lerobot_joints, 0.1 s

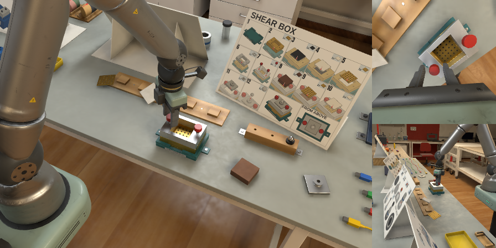R joints 22 22 -1 122 0 36 -166, 424 -163 87, 0 0 -100, -61 -79 0, 41. Torso joints 529. Base. Camera -204 -481 802, 63 27 -73, 43 -90 5
{"j1.pos": 22.5, "j2.pos": 21.7, "j3.pos": -0.7, "j4.pos": 122.2, "j5.pos": 0.3, "j6.pos": 36.4, "j7.pos": -165.6, "grip.pos": 38, "t1.pos": 529.5, "forward.pos": 0.0, "left.pos": 0.0, "turn_left.pos": 0.0}

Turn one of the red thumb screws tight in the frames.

{"j1.pos": 22.9, "j2.pos": 21.6, "j3.pos": -0.1, "j4.pos": 122.2, "j5.pos": 0.0, "j6.pos": 36.5, "j7.pos": -163.8, "grip.pos": 1, "t1.pos": 529.2, "forward.pos": 0.0, "left.pos": 0.0, "turn_left.pos": 0.0}
